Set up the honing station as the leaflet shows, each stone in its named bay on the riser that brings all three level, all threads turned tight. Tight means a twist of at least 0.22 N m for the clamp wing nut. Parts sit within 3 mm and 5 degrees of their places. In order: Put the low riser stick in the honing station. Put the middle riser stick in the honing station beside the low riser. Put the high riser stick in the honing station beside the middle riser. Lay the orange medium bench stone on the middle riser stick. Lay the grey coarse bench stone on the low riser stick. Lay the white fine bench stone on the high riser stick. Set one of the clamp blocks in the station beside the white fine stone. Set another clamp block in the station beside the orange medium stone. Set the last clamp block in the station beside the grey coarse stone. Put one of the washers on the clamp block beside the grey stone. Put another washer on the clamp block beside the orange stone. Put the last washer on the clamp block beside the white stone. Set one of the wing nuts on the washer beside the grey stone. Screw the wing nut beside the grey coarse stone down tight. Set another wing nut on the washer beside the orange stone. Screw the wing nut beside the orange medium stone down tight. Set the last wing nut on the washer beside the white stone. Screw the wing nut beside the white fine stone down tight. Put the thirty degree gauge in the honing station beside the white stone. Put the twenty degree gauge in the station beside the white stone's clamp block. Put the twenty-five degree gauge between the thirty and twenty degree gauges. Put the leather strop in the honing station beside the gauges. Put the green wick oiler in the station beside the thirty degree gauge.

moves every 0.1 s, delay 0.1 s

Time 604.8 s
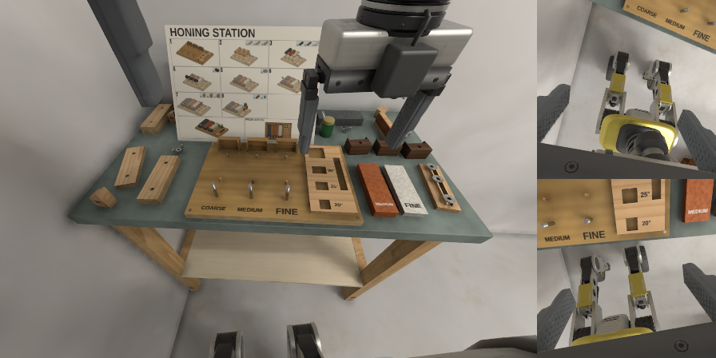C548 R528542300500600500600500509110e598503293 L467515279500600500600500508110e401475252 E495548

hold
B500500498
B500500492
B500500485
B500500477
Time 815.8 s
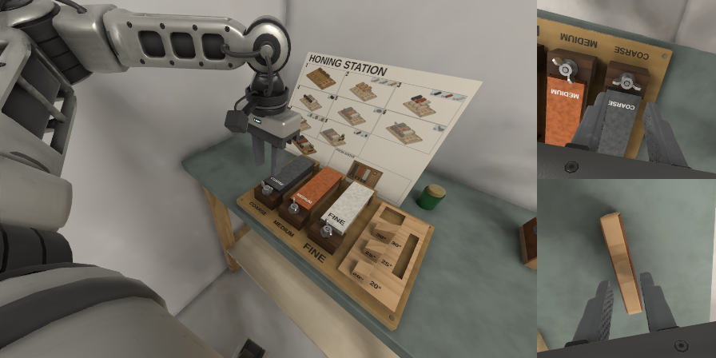C543 R636584298500600500577500436029e621522227 L501567329500600500428500569036e429511324 E529543

R500516500
hold
R500500500
R500500500500500500471
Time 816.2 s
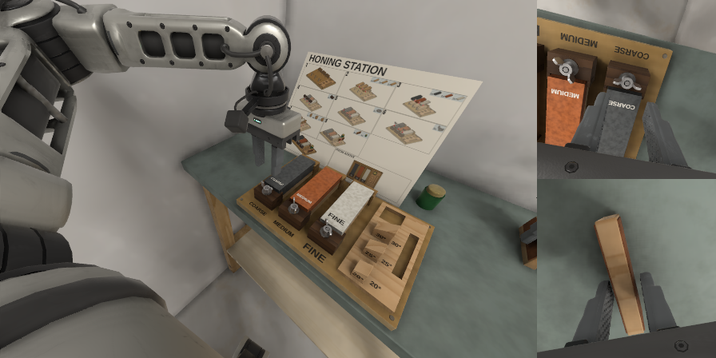C543 R636591298500600500577500437029e621525228 L501567329500600500428500569036e429511324 E529543

hold
hold
hold
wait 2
R500488500
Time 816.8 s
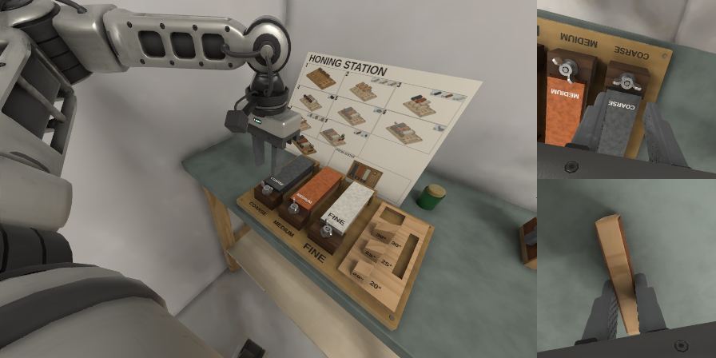C543 R636591298500600500578500437018e621525228 L501567329500600500428500569036e429511324 E529543

R500475500
R499463500
R495459499
R479466498500501500500
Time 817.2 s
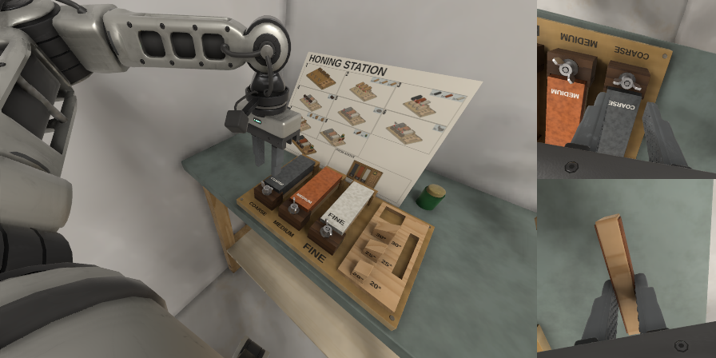C543 R635579298500600501577500437018e621522227 L501567329500600500428500569036e429511324 E529543

R461477496
R450488495500502500500
R444495494e499490497
R442499494499502501500
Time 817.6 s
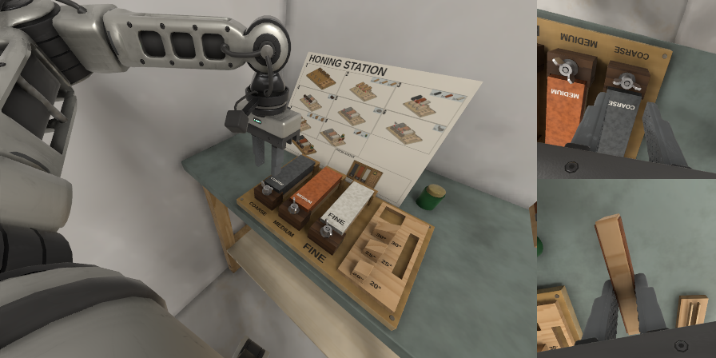C543 R618570296501600501576500435018e621517224 L501567329500600500428500569036e429511324 E529543

R441500494
R440501494500502501500
R441501494
R442500494500502501500
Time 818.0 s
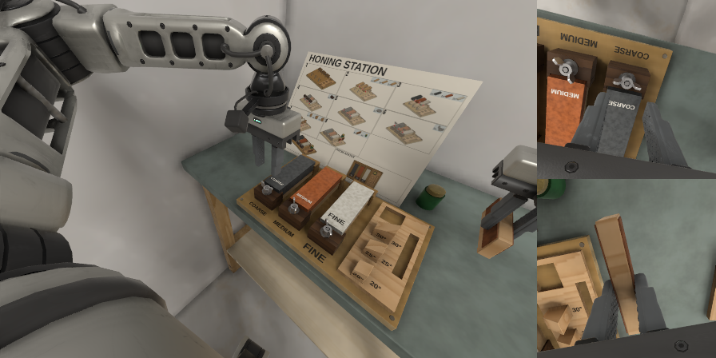C543 R592570293501600500574500433018e620513226 L501567329500600500428500569036e429511324 E529543

R445502495e489491521
R453508495500502500500
R463514496
R479520498
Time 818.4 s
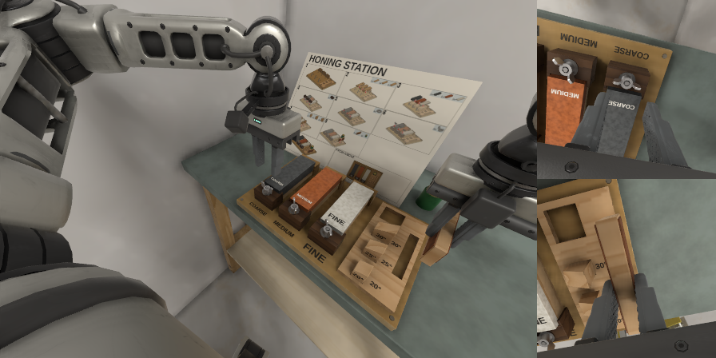C543 R569573291501600500572499431018e616510235 L501567329500600500428500569036e429511324 E529543

R492522499
R498519499
R500514500
R500508500
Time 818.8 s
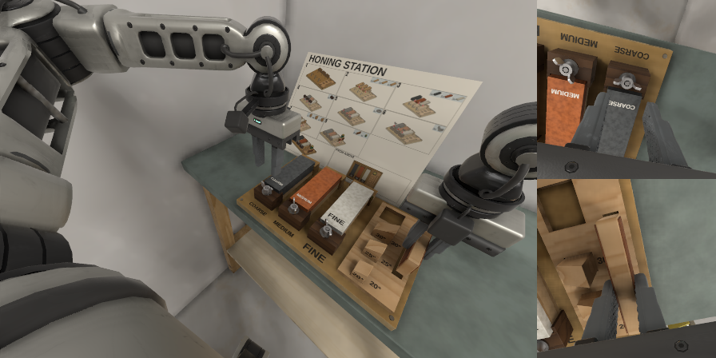C543 R565581290500600500572500431018e614514239 L501567329500600500428500569036e429511324 E529543

hold
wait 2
R500501501
R500503502
R500504501
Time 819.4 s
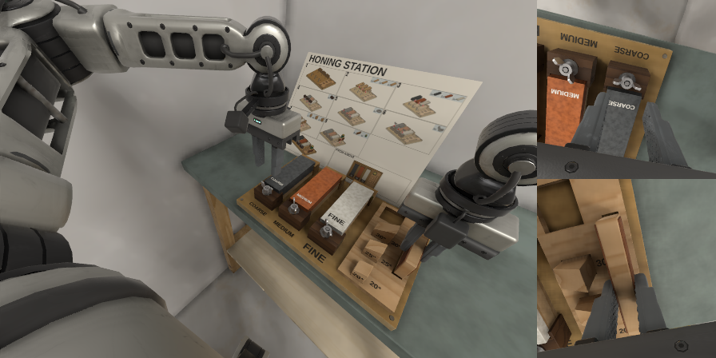C543 R565583290500600500572500431018e614515239 L501567329500600500428500569036e429511324 E529543

R500505500
R500507500
R500508500
R500505500
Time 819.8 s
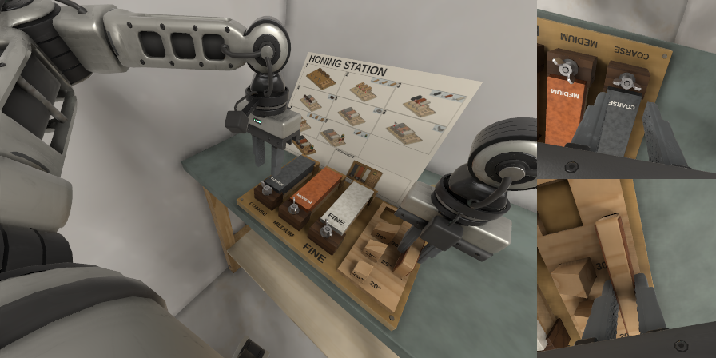C543 R565585291500600500572500431018e614516240 L501567329500600500428500569036e429511324 E529543

hold
R500501500500499501500
hold
hold
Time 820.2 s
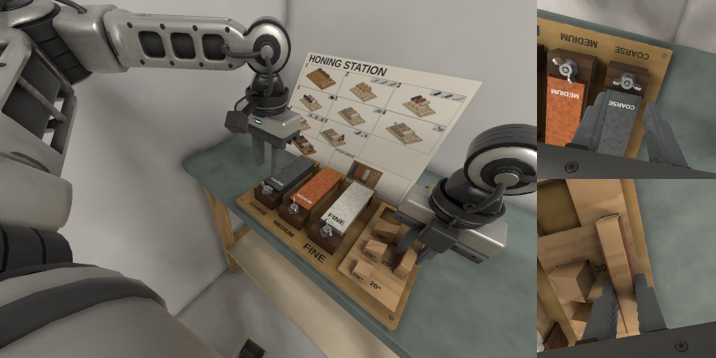C543 R565587291500600500573500431018e614517240 L501567329500600500428500569036e429511324 E529543

R499501500499500500510
R499501500499500500509
hold
hold
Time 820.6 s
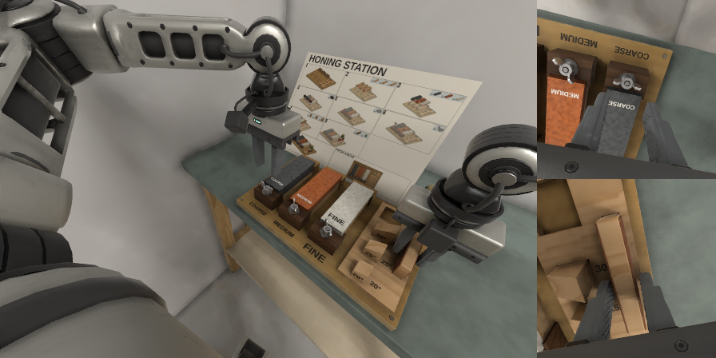C543 R565587291500600500573500431027e614517240 L501567329500600500428500569036e429511324 E529543

R501497500
R501484501
R503472503501502500514
R515474515500513500500e498487497
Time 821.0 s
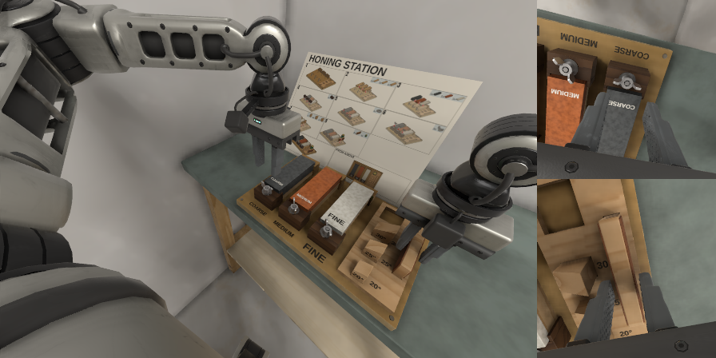C543 R565582291500600500573500431027e614516240 L501567329500600500428500569036e429511324 E529543

R529483529500525500531e497491501
R538492538500533500500e496498506
R542497541500536500516e493501512
R544500541500537500500
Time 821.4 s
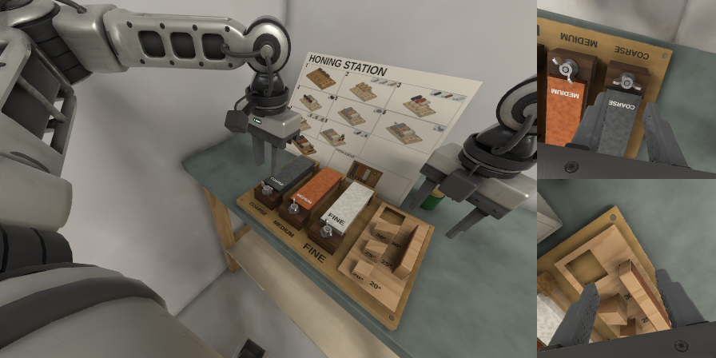C543 R579575304500600500540500408072e613512240 L501567329500600500428500569036e429511324 E529543

R543501541500537499512
R537505536500532499500
R530508529500526499500
R520510519501517499500
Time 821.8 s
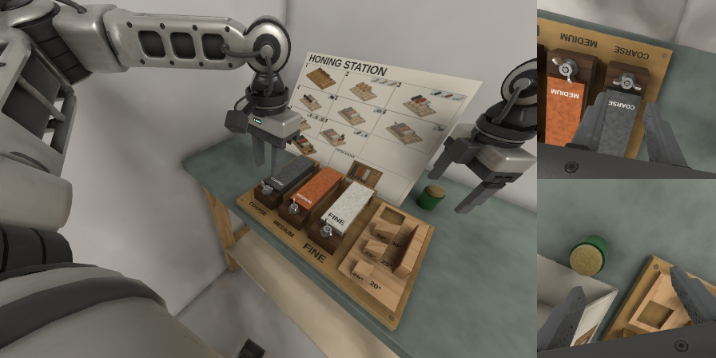C543 R596576321499600499489499401086e608515249 L501567329500600500428500569036e429511324 E529543

R510511511501509499500
R504508504
R501503501500500500503
hold
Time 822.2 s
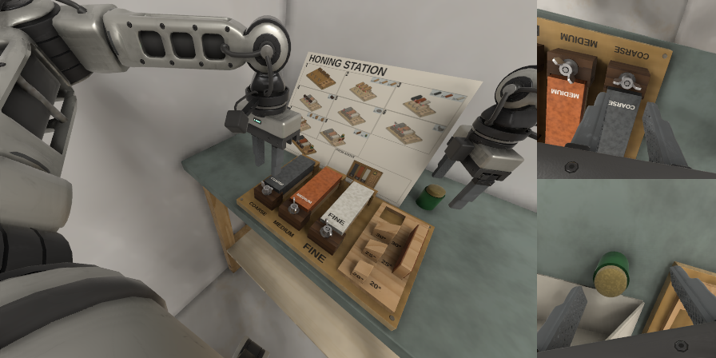C543 R600580325500600500477500403086e605518253 L501567329500600500428500569036e429511324 E529543

hold
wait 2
R500504500
R500510500
R501519500
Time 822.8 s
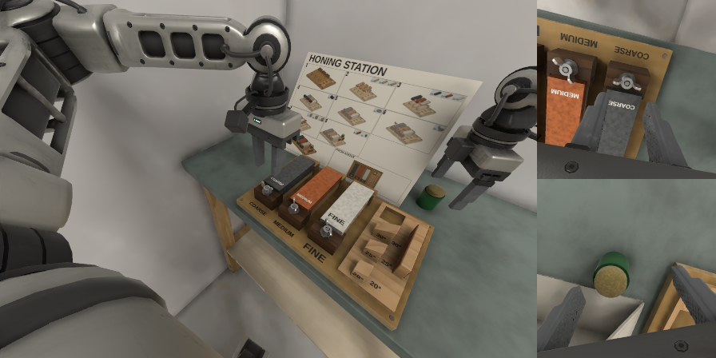C543 R600580325500600500477500403089e605519253 L501567329500600500428500569036e429511324 E529543

R501524500
R500521500
R500514500
R500506500
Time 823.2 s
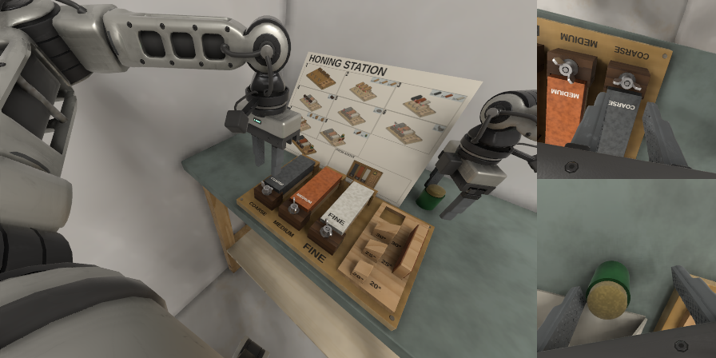C543 R600589325500600500477500403089e605523254 L501567329500600500428500569036e429511324 E529543

R500502500
hold
R500500500501500500460
R500500500501501500460
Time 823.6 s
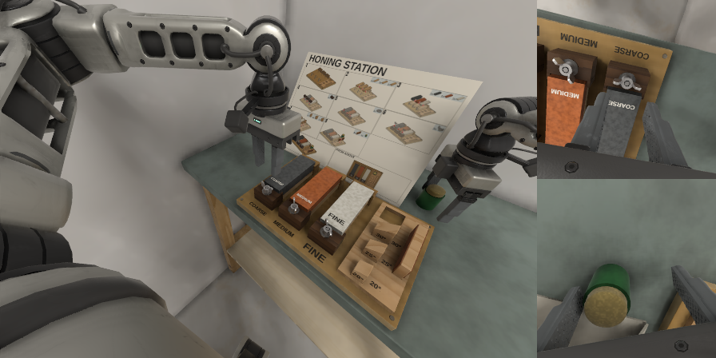C543 R600591325500600500477500403089e605524254 L501567329500600500428500569036e429511324 E529543

R500500500500501500460
R500500500
hold
hold
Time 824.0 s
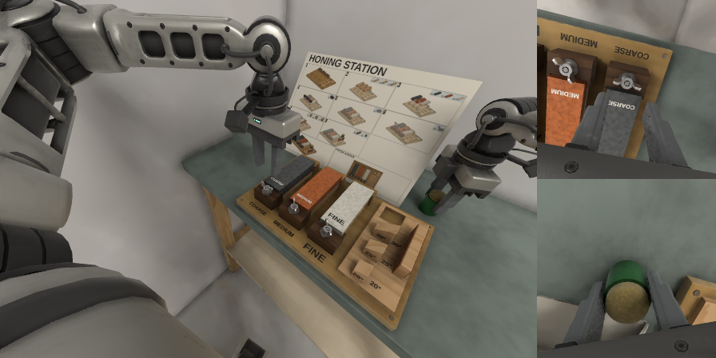C543 R600591325500600500477500403041e605524254 L501567329500600500428500569036e429511324 E529543

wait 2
R500488500
R500474500
R500463500
R499460497
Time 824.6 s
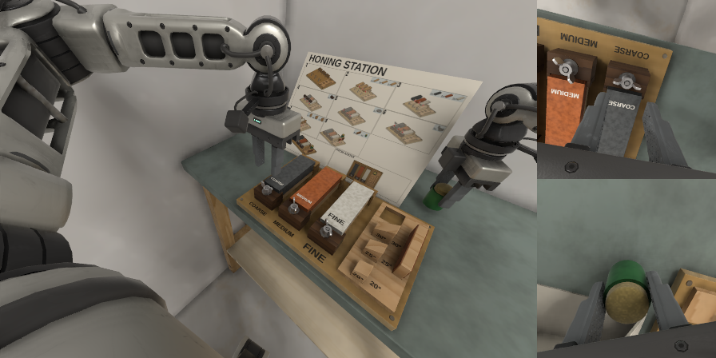C543 R600584325500600500477500403041e605521253 L501567329500600500428500569036e429511324 E529543

R494466486
R488476474e513480477
R479487469500505500500
R469496471499512500500
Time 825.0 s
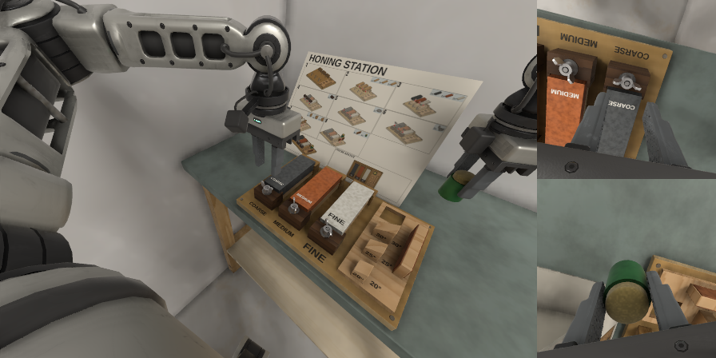C543 R597570317500600501476501403041e608513247 L501567329500600500428500569036e429511324 E529543

R459500485499521500500
R452502500500529501500
R455509507500528501500
R466516507500522500500
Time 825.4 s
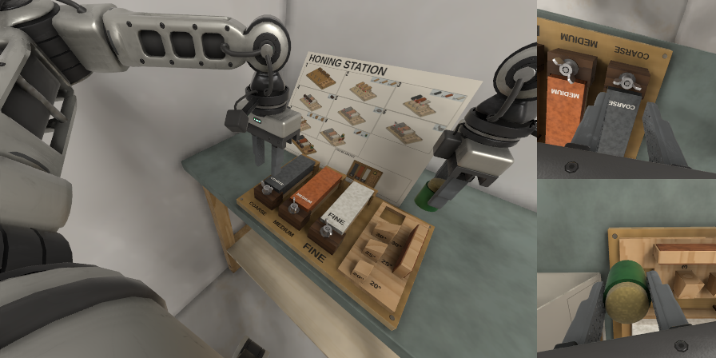C543 R578571312500600500444500417041e608509245 L501567329500600500428500569036e429511324 E529543

R481521504500513500500
R493521502
R499518500500501501500e500506503
R500514500e500504502
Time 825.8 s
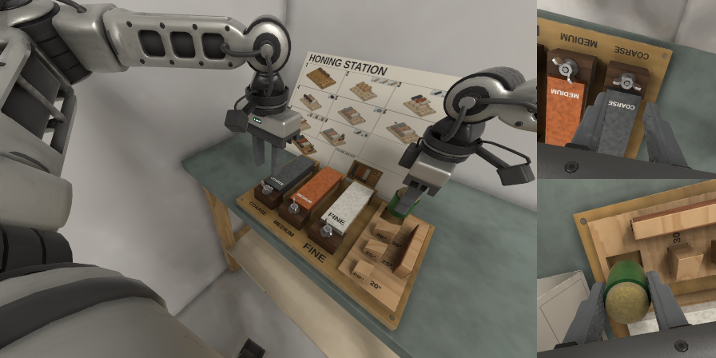C543 R571580314500600500432500427041e604511251 L501567329500600500428500569036e429511324 E529543

R500508500e500502501
hold
hold
hold
R500501501
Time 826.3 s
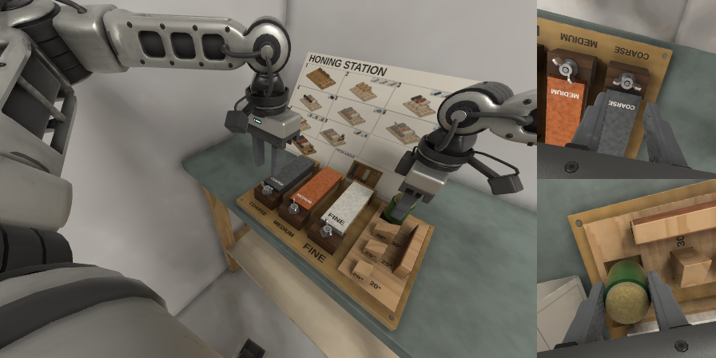C543 R571583314500600500431500427041e604512252 L501567329500600500428500569036e429511324 E529543

R500502502
R500504501500500499500
R500506500
R500508499
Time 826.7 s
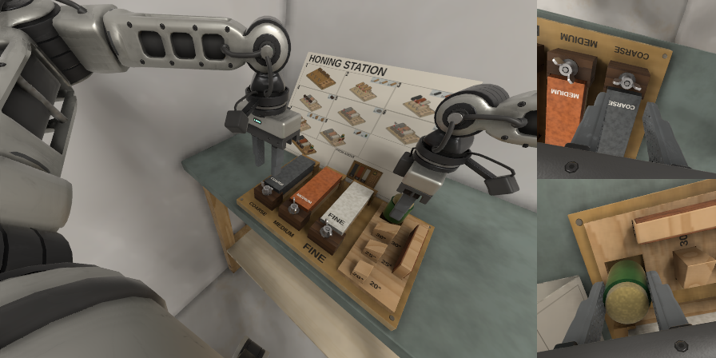C543 R571584314501600500431500427041e604513252 L501567329500600500428500569036e429511324 E529543

R500508500
R500505500
hold
hold
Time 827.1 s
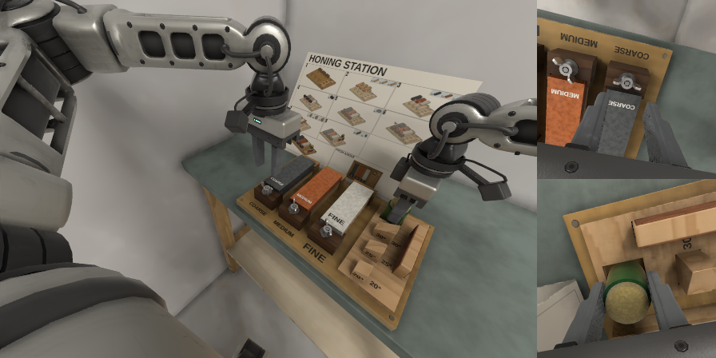C543 R571587314501600500431501427041e604514253 L501567329500600500428500569036e429511324 E529543

R500500500500500500510 L493498499
R500497500500500500509 L484495498
R500482500 L471491497
R502466497 L462488496e464502482
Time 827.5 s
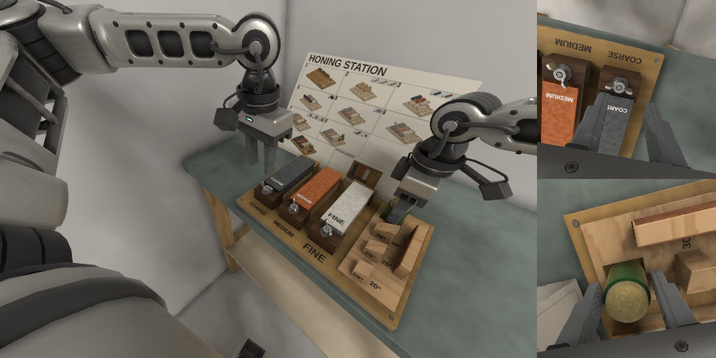C543 R571585314500600500431500427050e604514253 L496565328500600500428500569036e425511323 E529543

R508461484 L456486495e461506478
R515464469 L456486495
R520468459 L462489496
R522471455 L469491497
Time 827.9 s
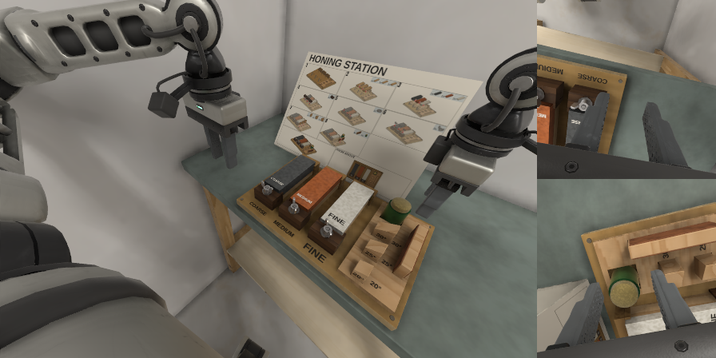C543 R576569305501600501431501427050e608506244 L477560327501600500427500569036e408515314 E529543

R521475458 L478493498
R518479465 L487496498
R513485475e508496473 L494498500
R508491484e504496483
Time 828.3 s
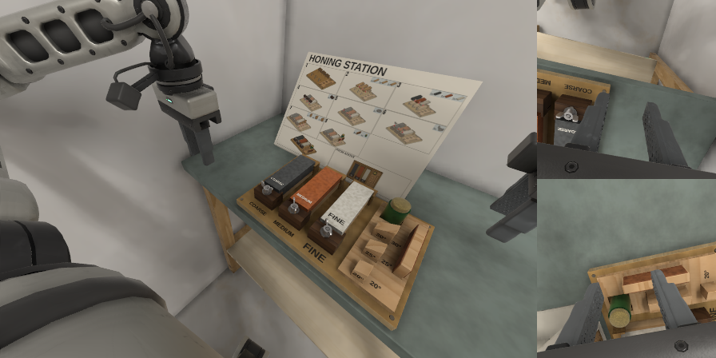C543 R584558288500600501431501427050e617503225 L469557326501600500428500569036e401519308 E529543

R504496493
R501499498 L500501500
R500501500500500500500
hold
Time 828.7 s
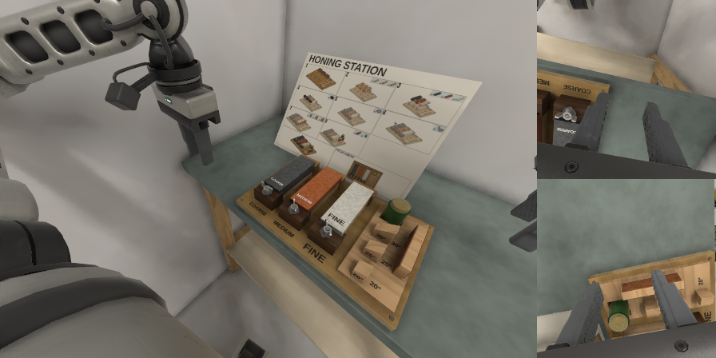C543 R585557285501600500431501427050e618502220 L469557326500600500428500569036e401519308 E529543

hold
hold
hold
hold
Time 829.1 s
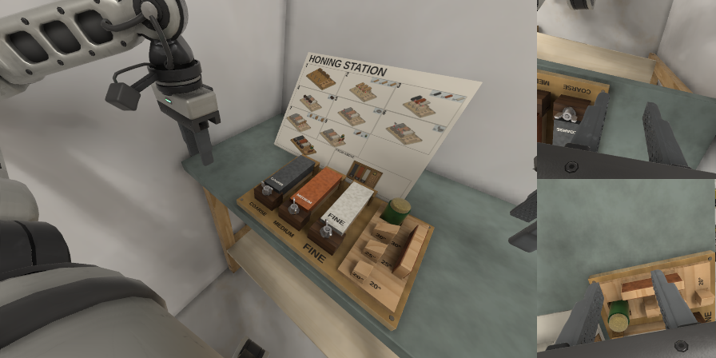C543 R585557285501600501431501427050e618503220 L469557326500600500428500569036e401519308 E529543

hold
hold
hold
hold
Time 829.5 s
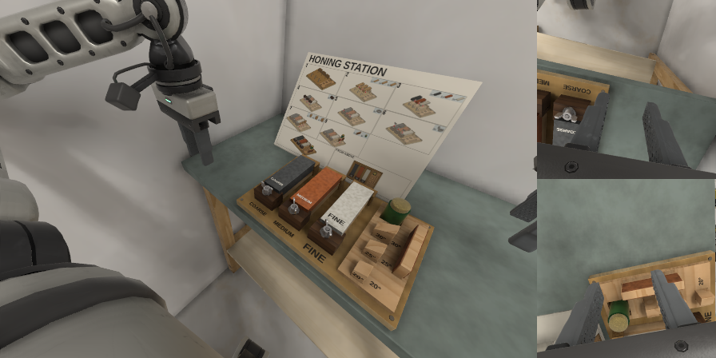C543 R585557285501600501431501427050e618503220 L469557326500600500427500569036e401519308 E529543

done
